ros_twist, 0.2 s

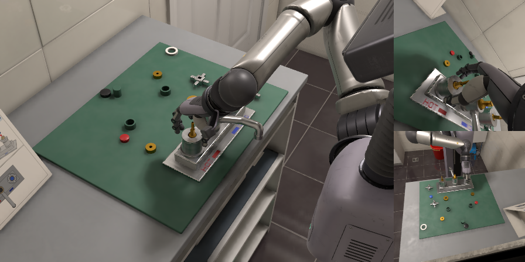R 416 -114 88, 0 0 -100, 96 -29 0, 56, tips 12 5 105, 21 73 105, 6 74 105, -9 34 53. Camera 148 544 815, 26 -66 -71, -93 -37 1

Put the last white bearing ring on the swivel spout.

twist: {linear: {x: 0.006, y: -0.010, z: 0.059}, angular: {x: 0.00, y: 0.00, z: 0.00}}
gripper: {position: 0.056}
thumb: {thumb_x: 0.000, thumb_y: 0.000, thumb_z: 0.000}
index: {index_x: -0.005, index_y: -0.002, index_z: 0.000}
middle: {middle_x: 0.000, middle_y: 0.000, middle_z: 0.000}
ring: {ring_x: 0.000, ring_y: 0.000, ring_z: 0.000}
